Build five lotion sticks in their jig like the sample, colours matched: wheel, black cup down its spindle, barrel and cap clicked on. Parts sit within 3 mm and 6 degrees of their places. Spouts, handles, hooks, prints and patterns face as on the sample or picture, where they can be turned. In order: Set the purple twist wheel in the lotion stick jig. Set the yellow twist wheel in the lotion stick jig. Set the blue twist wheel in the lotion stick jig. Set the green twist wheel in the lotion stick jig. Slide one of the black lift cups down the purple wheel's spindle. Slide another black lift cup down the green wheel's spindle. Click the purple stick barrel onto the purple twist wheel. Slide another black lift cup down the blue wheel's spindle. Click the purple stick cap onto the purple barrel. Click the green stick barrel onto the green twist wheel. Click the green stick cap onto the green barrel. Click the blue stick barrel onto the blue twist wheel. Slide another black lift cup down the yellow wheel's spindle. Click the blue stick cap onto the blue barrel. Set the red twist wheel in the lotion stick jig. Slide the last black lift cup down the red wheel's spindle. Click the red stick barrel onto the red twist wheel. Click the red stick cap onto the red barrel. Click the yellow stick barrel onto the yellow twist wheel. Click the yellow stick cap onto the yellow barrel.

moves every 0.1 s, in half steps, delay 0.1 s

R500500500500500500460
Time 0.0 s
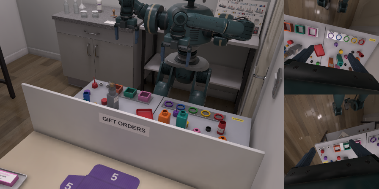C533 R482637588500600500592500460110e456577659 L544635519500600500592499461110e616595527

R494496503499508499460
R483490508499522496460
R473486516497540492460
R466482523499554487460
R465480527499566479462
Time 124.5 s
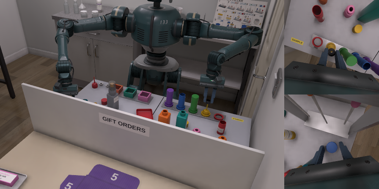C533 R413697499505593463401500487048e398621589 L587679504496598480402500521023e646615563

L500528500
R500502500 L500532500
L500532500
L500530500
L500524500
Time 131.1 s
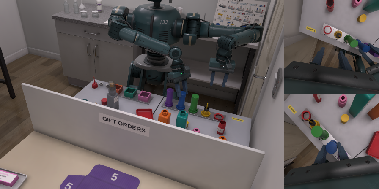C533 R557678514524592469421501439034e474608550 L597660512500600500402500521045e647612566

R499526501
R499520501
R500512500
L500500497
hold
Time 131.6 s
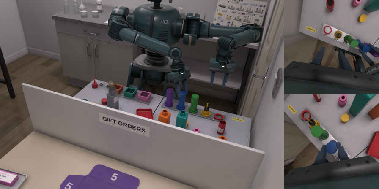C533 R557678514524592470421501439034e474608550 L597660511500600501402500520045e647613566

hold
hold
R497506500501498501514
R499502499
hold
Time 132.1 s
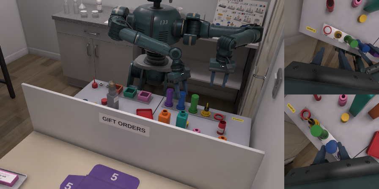C533 R557679514524593471421501438048e474608550 L597660511500600501402500520045e647613565

R501494501
R500486500
R497472500
R490450501e489466506
R479434507501500501500
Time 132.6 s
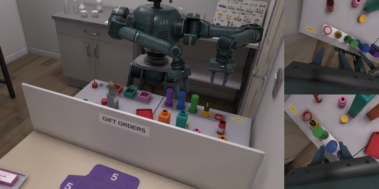C533 R556672514524593471421501439048e473604550 L597660511500600501402500521045e647612565

R452434517507500504500
R424444522511502509497
R404462528514500511500
R395480534518500513500
R391492535520500514500
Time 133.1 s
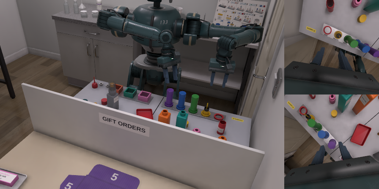C533 R536659521517597480421501439045e456596553 L597660511500600501402500521045e647612566

R391498535518500516500
R391502535518500516500
R391504535518500516500
R398504531517500514500
R414504527514500511500
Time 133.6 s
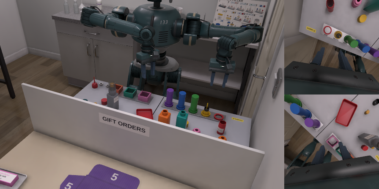C533 R508659530504600495421501439045e436595559 L597660511500600501402500520045e647612566

R438502520510500507500e458496523
R462502513
R483500506503500503500
hold
hold
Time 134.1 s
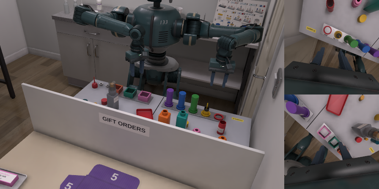C533 R498659533501600500421501439045e430594563 L597660511500600501402500520045e647612566

hold
R500502500
B499497500
B498491500
B497484501
B497478501
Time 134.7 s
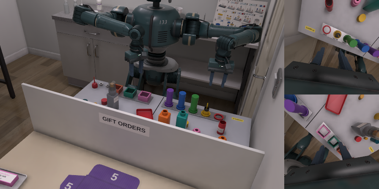C533 R496660534501600500421501439045e427594564 L594660513500600501402500520045e644612567

B496473501
B495469501
B494466502
B494465502
B494466501
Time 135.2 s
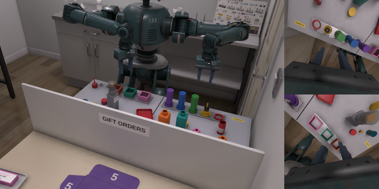C533 R480660541501600500421501438045e412594570 L579660520500600501402500520045e628612574

B494467501
B495470501
B496474501
B497479501
B498485501
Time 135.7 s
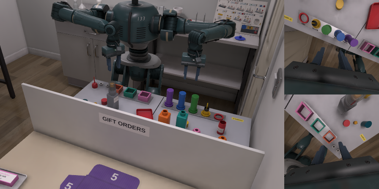C533 R466660547501600500422501438045e397594575 L564660526500600501402500520045e614612580

B498492501
hold
hold
hold
hold
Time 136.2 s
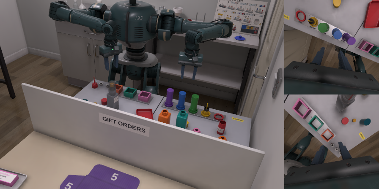C533 R465660547501600500422501438045e396594576 L563660527500600501402500519045e613612582

hold
hold
R490500496 L489500503
R473500490 L472502508
R449500480 L448502515500504500500
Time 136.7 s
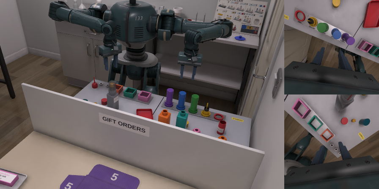C533 R462660546501600500422501438045e394595577 L560660527500600501402500519045e612612580

R429500472 L424504522500506500500
R411500464 L405504527500508500500
R401500460 L397504529500508500500e456464445
R398500460 L392504531500508500500
R398500460 L392506531500508500500
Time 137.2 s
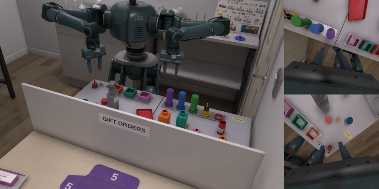C533 R438660537501600500422501438045e381599585 L536661534501600500403501526045e602604568

R398502460 L392506531501510501500
R397502459 L392506531500510503500
R397500459e477506523 L394504532499510501500e415468443
R401498460 L395504531500510500500e405468447
R410498463 L394504529501510501500e400476453
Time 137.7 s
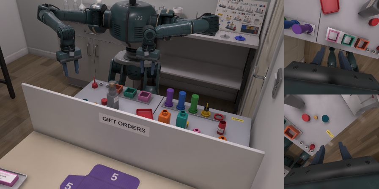C533 R411660527501600500422501438045e373602592 L507662543501600500406501535045e580596551

R419500467 L392506531501510501500
R442500476 L392504531499510501500
R465500487 L392504531499510501500
R486500494 L394504529501510501500
R496500499 L395506531501510501500
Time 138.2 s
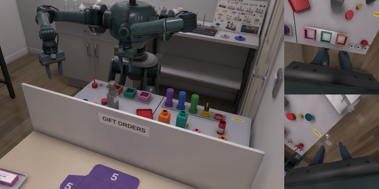C533 R397660522500600500422500438045e372604592 L478663551501600500410501543045e550594543

L394508529499508501500
L392512531499508501500e390502505
L395518531500508500500
L400526529500508500500
L409536525500508503500
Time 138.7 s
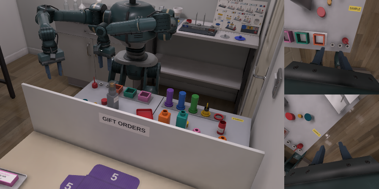C533 R397660522500600500422500438045e372604592 L450668559501600500413501550045e521596545

L424544520500506503500
L448548513
L470548507
L487538501
L497528500
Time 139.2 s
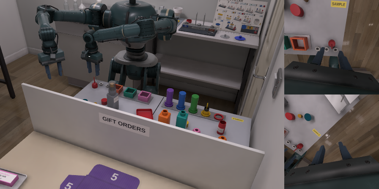C533 R397660522500600500422500438045e372604592 L437678562501600500415501552045e508603548

L501518499
L500510500
L500504500
hold
hold
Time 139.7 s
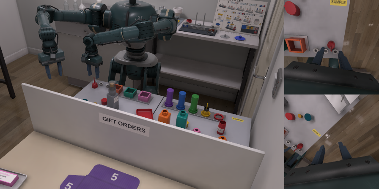C533 R397660522500600500422500438045e372604592 L437682562500600500415500552045e507606548

hold
L501512499
L501524499
L500538497
L500548497
L500550500
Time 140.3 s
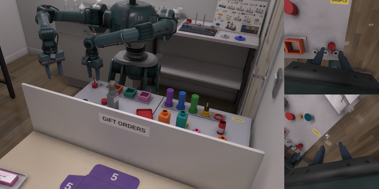C533 R397660522500600500422500438045e372604592 L437688562500600500415500552045e506610547

L500542500
L500532500
L500520500
hold
L500502500
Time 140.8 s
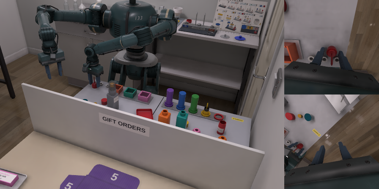C533 R397660522500600500422500438045e372604592 L438697562500600500415500553045e505614548

L500500500500502500478
hold
hold
hold
hold
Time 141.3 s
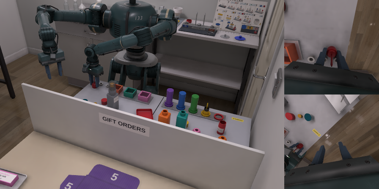C533 R397660522500600500422500438045e372604592 L438697562500600500415500553031e505614548

hold
L500488500
L501472499500500500490
L510448496
L518430493
L541422485
